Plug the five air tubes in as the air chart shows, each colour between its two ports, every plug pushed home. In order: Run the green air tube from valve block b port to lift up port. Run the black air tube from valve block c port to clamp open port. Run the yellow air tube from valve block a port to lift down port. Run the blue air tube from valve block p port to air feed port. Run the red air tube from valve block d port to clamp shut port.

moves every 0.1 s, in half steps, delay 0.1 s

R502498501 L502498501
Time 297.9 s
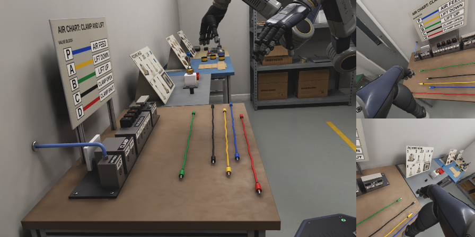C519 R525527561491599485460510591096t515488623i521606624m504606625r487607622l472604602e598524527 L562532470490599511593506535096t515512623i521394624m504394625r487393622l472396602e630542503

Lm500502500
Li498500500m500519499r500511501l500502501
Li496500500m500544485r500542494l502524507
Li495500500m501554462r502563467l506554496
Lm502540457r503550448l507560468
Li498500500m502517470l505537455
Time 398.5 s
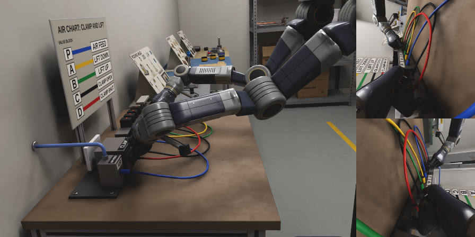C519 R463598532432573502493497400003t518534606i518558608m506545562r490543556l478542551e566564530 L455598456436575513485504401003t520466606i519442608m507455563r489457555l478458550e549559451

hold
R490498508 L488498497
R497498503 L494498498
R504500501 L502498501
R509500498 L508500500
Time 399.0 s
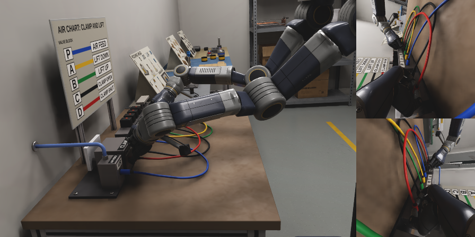C519 R463598532431573503492497400003t519534606i518558608m506545562r490543556l478542551e567565530 L455598456435575512486504401003t520466606i519442609m507455563r489457555l478458550e551560452

R511500499 L512500501
R513500497t500516491i504483489 L512500501
Rt500517490i504482488 L512498501
Rt501518489i504481487
hold
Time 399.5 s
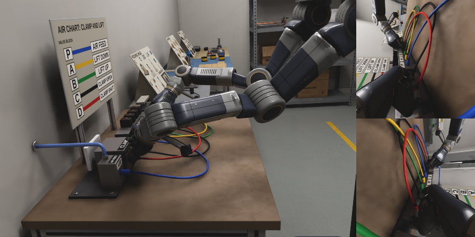C519 R463598532431573504492497400002t518534606i518558609m506545562r490543556l478542551e568566529 L455598456435575512486504401003t518466607i518443609m507455563r489457555l478458550e552561453

hold
R507500498t501509495i502490494 L506498502t501490495i502511494
R502500499t501500500i499500500 L502498501t500500499i500501500
Rt500498500i499502500 Lt500502500i500499500
R504498499t500497501i499503500 L504498501t500503501i500497500
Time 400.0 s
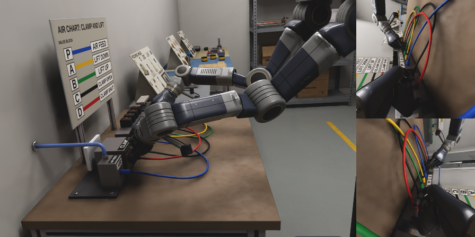C519 R463598532431573503492497400003t518534606i518558609m506545562r490543556l478542551e568566529 L455598456435575512486504401003t518467607i518442610m507455563r489457555l478458550e552561452

R513492497t500496500i500504499 L513494499t500504501i500496499
R524484496t499493499i499508499m500499503r500499502l500499501 L525484499t500507500i499490499m500501503r500501502l500501501
R532466496t498487500i498515499m500499506r501497503l501497503e514508485 L532466498t499513500i498484498m500501507r501503504l501502505
R537450502t498489501i498514499m500500507r500498506l500498504e511504484 L536448491t497510499i498485498m500502507r500501504l500501504
R543438524t498492501m500500506r500499504l501499506 L538438469t497508500m500500506r500501507l501502504e498498506
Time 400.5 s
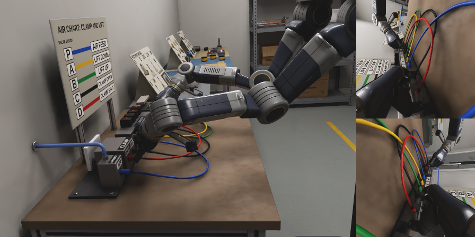C519 R468593531431573503492497400021t517522607i517572608m506544566r490541558l478540553e572568526 L460593455435575512486503401022t518479607i517428608m507456568r490459558l478460553e555563455

R551434549m500500506l501499505 L539436442t499503500m500500504r500501505l501501504e488492491
R556440567r500500502l501499504 L538440421m500500503r500501505l501501504e482488474
R558450576t501500499r500500502l500500502 L537448411r500500502e477486463
R552456574m500500501r500500502 L534454416i500501500r500500502e477486463
R546462567r500500502l500500501 L528460427l500500501e479484463
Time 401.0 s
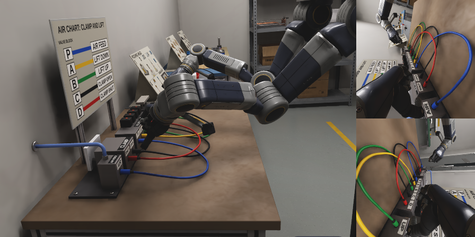C519 R483577547431573503492497400029t516517607i516578607m506544574r490540563l479539559e571569531 L471577437435575512486504401029t516483607i516422607m507457574r490460565l479461559e551561449

R534470549r500500502 L524472444e483486470
R524480534r500500502 L516480463
R514490518 L507490481
L504496495
L502498501
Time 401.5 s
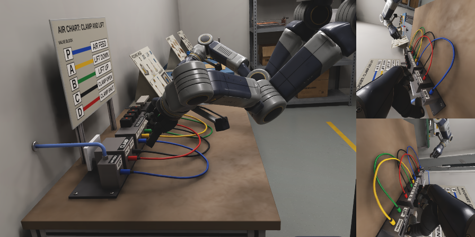C519 R489572556431573503492497400029t516517607i516578607m506544574r490540566l478539560e570568534 L475572426435575512486504401029t516483607i516423607m507457574r490460566l478461560e549559444

hold
hold
hold
hold
hold
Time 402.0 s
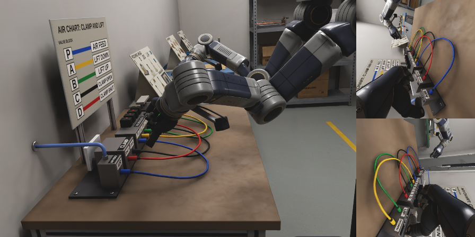C519 R489572556431573503492497400029t516517607i516578607m506544574r490540566l478539560e569568534 L475572426435575512486504401029t516483607i516423607m507457574r490460566l478461560e549559444

hold
hold
hold
hold
hold
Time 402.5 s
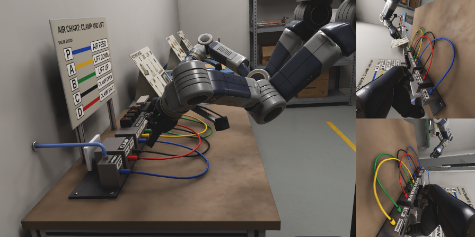C519 R489572556431573503492497400029t516517607i516578607m506544574r490540566l478539560e569568534 L475572426435575512486504401029t516483607i516423607m507457574r490460566l478461560e549559444

done
